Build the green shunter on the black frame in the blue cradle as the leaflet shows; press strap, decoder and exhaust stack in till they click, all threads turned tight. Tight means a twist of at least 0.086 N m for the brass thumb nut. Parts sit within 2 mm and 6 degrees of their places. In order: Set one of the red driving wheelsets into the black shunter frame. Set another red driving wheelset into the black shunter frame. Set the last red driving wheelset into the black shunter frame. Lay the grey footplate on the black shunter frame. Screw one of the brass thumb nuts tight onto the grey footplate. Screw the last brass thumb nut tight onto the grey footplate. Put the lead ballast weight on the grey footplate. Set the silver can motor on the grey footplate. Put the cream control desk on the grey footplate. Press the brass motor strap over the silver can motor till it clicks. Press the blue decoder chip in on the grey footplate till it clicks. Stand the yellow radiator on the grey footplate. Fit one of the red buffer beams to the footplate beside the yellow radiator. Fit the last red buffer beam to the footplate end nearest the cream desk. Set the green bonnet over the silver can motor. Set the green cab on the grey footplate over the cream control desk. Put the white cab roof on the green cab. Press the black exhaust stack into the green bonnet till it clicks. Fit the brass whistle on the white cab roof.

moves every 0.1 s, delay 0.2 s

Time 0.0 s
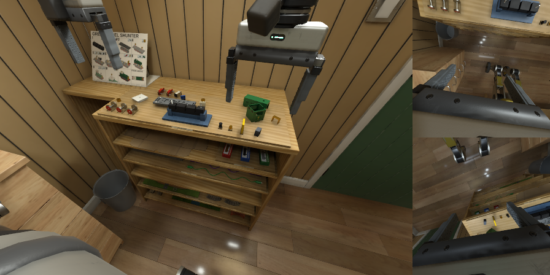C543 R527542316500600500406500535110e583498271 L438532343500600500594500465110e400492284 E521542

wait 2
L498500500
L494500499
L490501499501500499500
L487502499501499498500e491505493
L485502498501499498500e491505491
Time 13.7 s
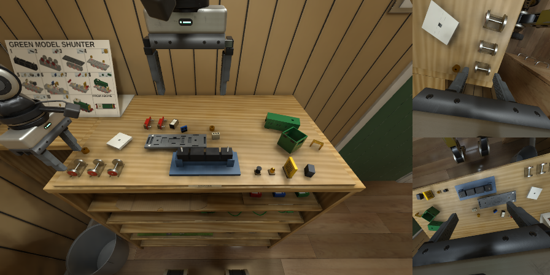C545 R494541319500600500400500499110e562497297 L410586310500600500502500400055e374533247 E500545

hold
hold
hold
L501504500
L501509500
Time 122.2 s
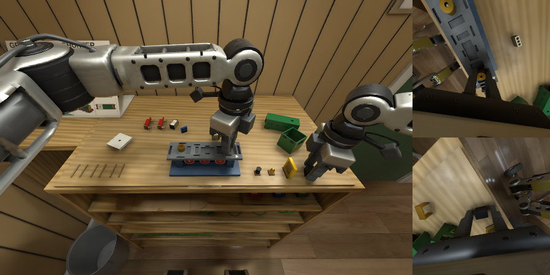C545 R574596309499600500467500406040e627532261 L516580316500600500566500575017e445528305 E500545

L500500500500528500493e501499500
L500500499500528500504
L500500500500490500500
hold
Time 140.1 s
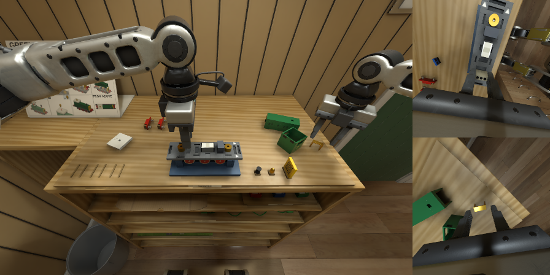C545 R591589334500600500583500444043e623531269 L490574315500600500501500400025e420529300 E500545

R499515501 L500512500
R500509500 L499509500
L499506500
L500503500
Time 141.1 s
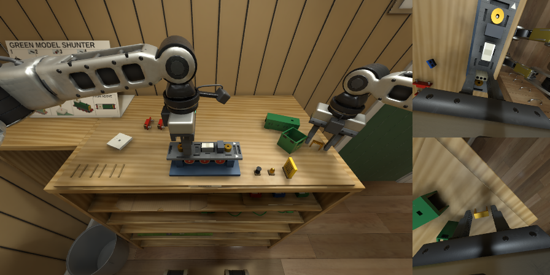C545 R591595334500600500583500444043e622533270 L490579315500600500501500400025e420532300 E500545

L500500500500500500500
hold
R500496500 L500496500
R499489500 L500490500
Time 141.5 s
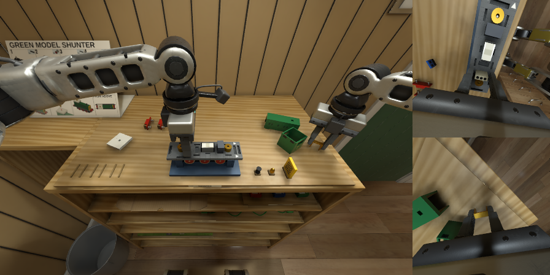C545 R591595334499600500583501444029e623533270 L490579315501600500502500400035e419532300 E500545

R493477499500502500500 L499485501
R484463497500506500500 L497483502
R472456495500510499500 L489486508500505500500
R460457492500514499500e491483513 L477492517500514500500
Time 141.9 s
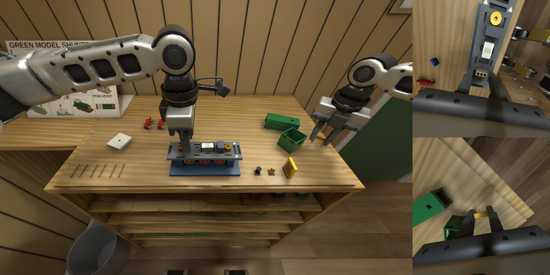C545 R588586334499600500580501440029e622531270 L489574316501600500501500400035e419529299 E500545

R450465491500518500500e486482519 L466498526500525500500
R444474489499520500500e483486522 L458503532500535500500
R440483488499521500500e478488526 L454508535500542500500
R438490489500521501500e475490527 L454510535501545500500
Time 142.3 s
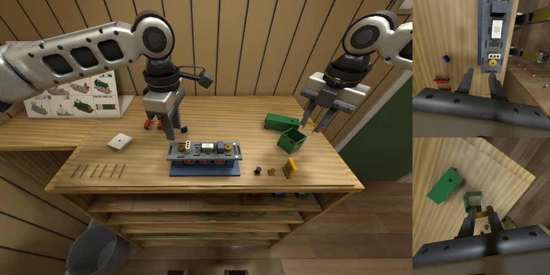C545 R567570329500600501563500422029e617524278 L476572326501600500467500406035e411530296 E500545

R438495489500522501500e469490529 L456510533501542500500
R438499488500522500500e466492529 L459510530501536501500
R437503488500521500500e462491528 L467509525501525501500
R437505488500520501500 L479506516500514500500
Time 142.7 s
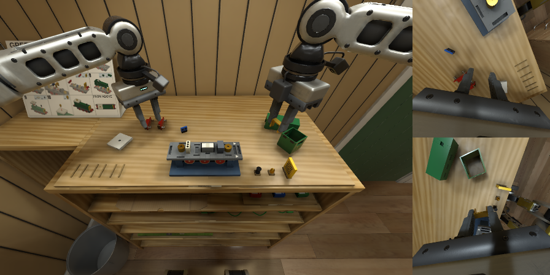C545 R540567324501600500535500406029e603520290 L456576340500600500419500441035e404532291 E500545

R440506488500519501500 L489503509500506500500
R443507489500516501500 L496501504
R452507491500511501500
R465505493500507501500e470497509
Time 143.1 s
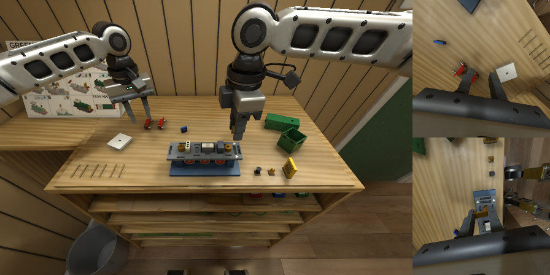C545 R514570318500600500508500400029e583518300 L450578345500600499412500452035e403533291 E500545

R479503496
R490502498500501500500
R496501499
R499500500
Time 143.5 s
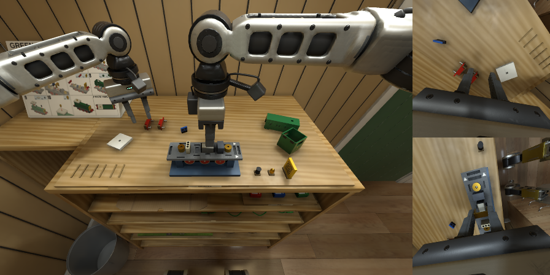C545 R503572316500600500502500400029e574517303 L450578345500600500412500452035e403533291 E500545

hold
hold
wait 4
R500505500500500503500
R500511500500500505500
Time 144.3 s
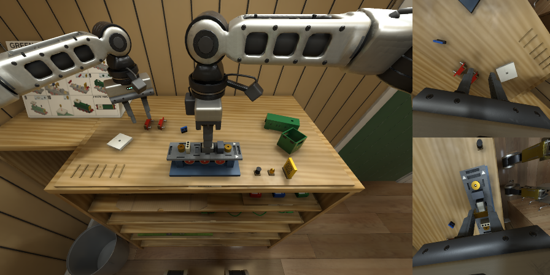C545 R502572316500600500502500400029e573517303 L450578345500600500412500452035e403533291 E500545

R500515501
R500515500
R499512500
R500508500
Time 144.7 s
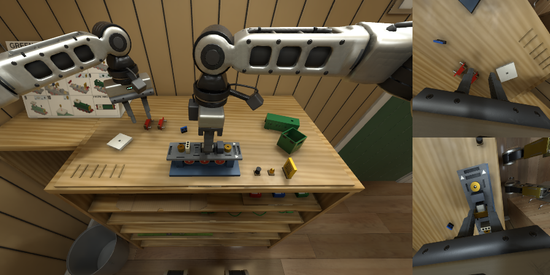C545 R502577316496600500502500400029e576521303 L450578345500600500412500452035e403533291 E500545

R500506500
R500507500
R500509500500500500500 L500501500
R500511500
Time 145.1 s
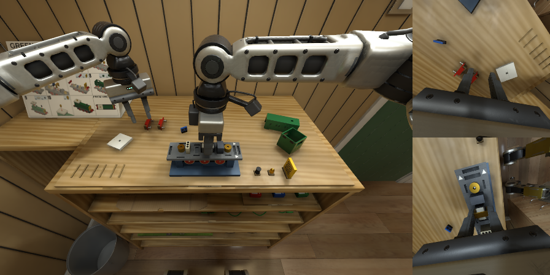C545 R502579316496600500502500400029e576522304 L450578345500600500412500452035e403533291 E500545

hold
hold
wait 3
R500514500
R500517500
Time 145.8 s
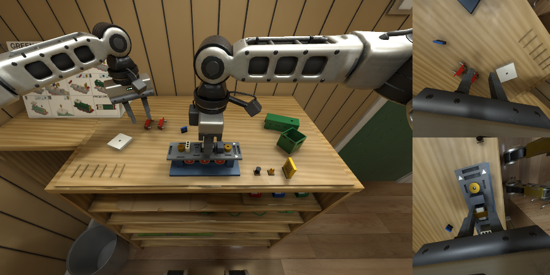C545 R502579316495600501502501400029e576522304 L450579345500600500412500452035e403533291 E500545

R500519500
R500522500
hold
hold
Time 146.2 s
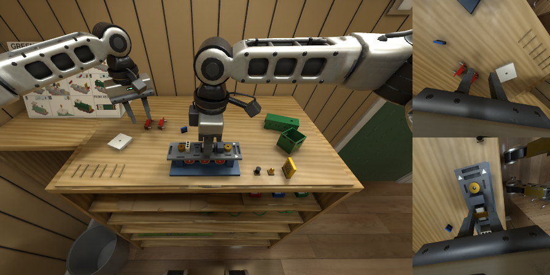C545 R502580317495600501502501400030e576523304 L450578345500600500412500452035e403533291 E500545

R501513500
R501507500
R501501500
R501496500
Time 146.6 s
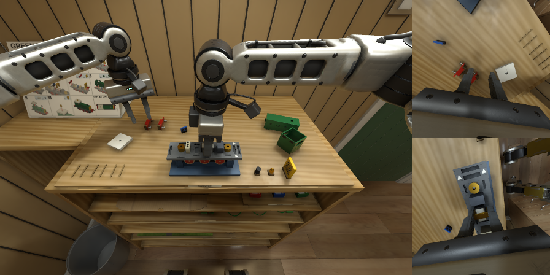C545 R502580316495600501502501400029e576523304 L450579345500600500412500452035e403533291 E500545

R501495500
hold
hold
hold
hold
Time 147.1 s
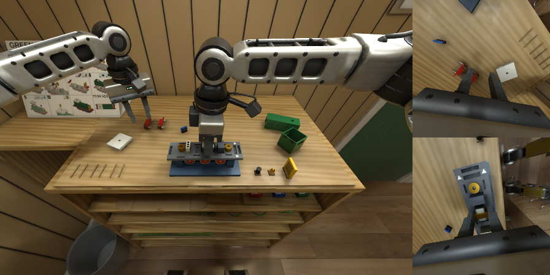C545 R502580316495600500502500400029e576523303 L450578345500600500412500452035e403533291 E500545

R500500500500500500500
hold
hold
hold
R500500500500500500500
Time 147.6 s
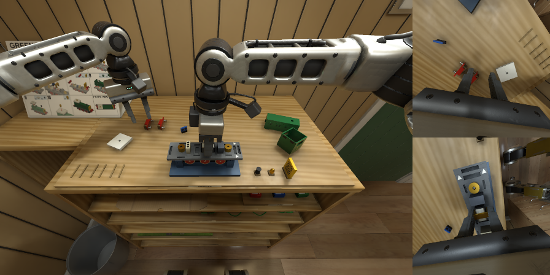C545 R502580316495600500502500400029e576523304 L450578345500600500412500452035e403533291 E500545

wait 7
R500500500500500500525 L500500500500500500503
hold
hold
hold
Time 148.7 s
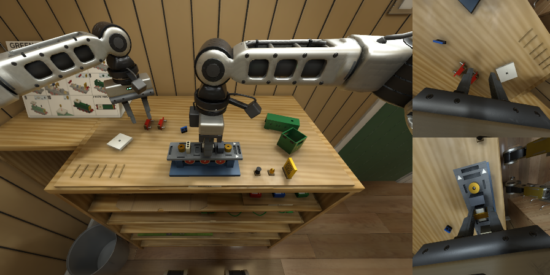C545 R502580316495600500502500400043e576523304 L450579345500600500412500452038e403533291 E500545

R500499500
R500491500 L505498501
R501482499 L512497503
R507482499 L525500505
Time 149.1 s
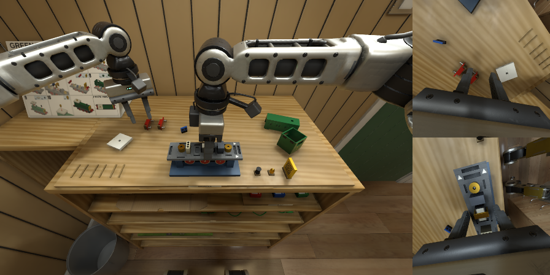C545 R502579316495600500502500400054e576522303 L451578345500600500412500452038e404533291 E500545

R515487498500500499500 L537506508
R532494496 L545515510
R548502494500500499500 L548522510
R559508492e550505476 L542522508
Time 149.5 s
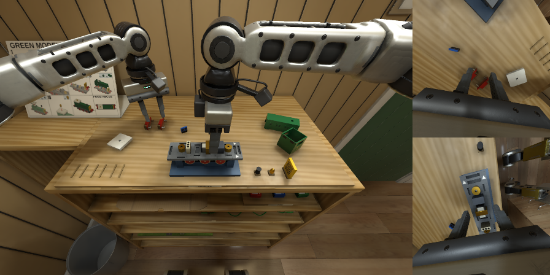C545 R510573315496600501502501400054e583520301 L465581349500600499412500452038e415534298 E500545

R563512491499500498500e554506469 L533517506501500500500
R564514491e551510464 L520511504
R564516492500500498500e546511460 L511506503
R558514493500500498500
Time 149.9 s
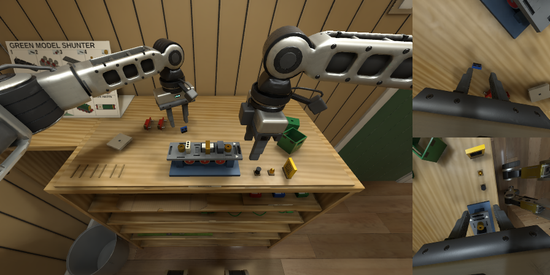C545 R536577312497600500502500400054e606523288 L480589352500600500412500452038e427538302 E500545

R549511493500500498500 L501500500
R533508495
R518505497
R508502500
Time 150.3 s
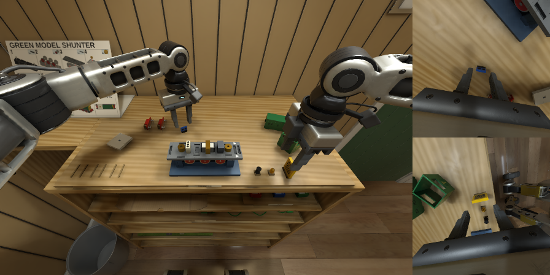C545 R558582309499600501502501400054e620527273 L481589352500600500412500452038e428538303 E500545

hold
R500500500
hold
hold
L501507500
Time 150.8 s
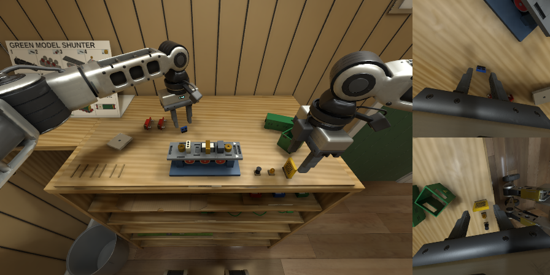C545 R560583309500600500502501400054e621528271 L481589352500600500412500452038e428538302 E500545

L501514500
L501517499
L500515500e499503499
L500509500
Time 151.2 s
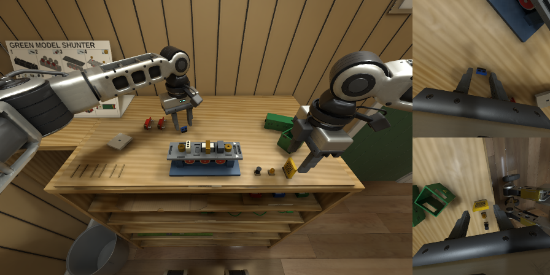C545 R560583309500600500502500400054e621528271 L481594352500600500412500452038e429540302 E500545

hold
hold
hold
L500500500500500500474
hold
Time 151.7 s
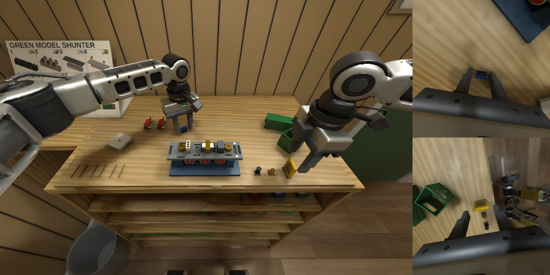C545 R560583309500600501502501400054e621528271 L481596352500600500412500452038e429540302 E500545

hold
hold
L500497499
L500493499
L502486494500496500500
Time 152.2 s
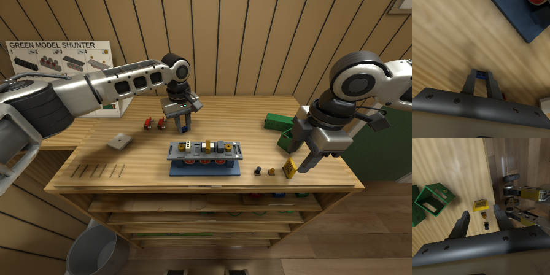C545 R560583309500600501502501400054e621528271 L481596352500600500412500452022e428540302 E500545

L506479485500489500500
L510473475500478500500
L513467466499466500500
L515465461499459500500
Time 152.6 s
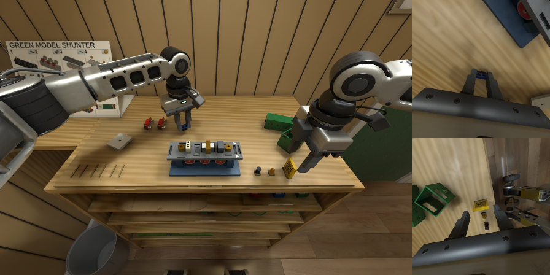C545 R560583309500600500502500400054e621528271 L483589347500600501419501442022e426537302 E500545

L516468458499456500500e497486500
Re500499500 L516474457499458500500e500486500
L516482457499463500500
L514491464499473500500
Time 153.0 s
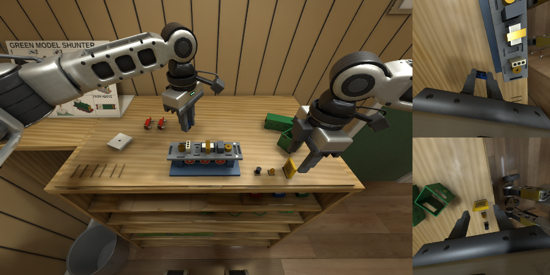C545 R560583309500600501502501400054e621528271 L490575330500600501466501406022e424532301 E500545

L510498476499485500500
L506503486499493500500
L503503493
L501502497
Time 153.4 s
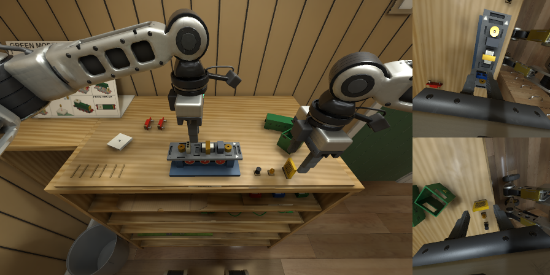C545 R560583309500600500502500400054e621528271 L495571317500600500500500400022e426531302 E500545

hold
hold
hold
hold
